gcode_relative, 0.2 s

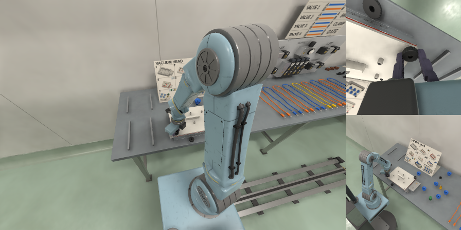R 372 66 76, 0 0 -100, -60 80 0, 28. Base. Camera 17 168 624, 65 -14 -75, -21 -98 0

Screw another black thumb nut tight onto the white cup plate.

G91 G1 X0.0 Y0.4 Z-0.1 A-0.1 B-0.2 C0.3 S43.2
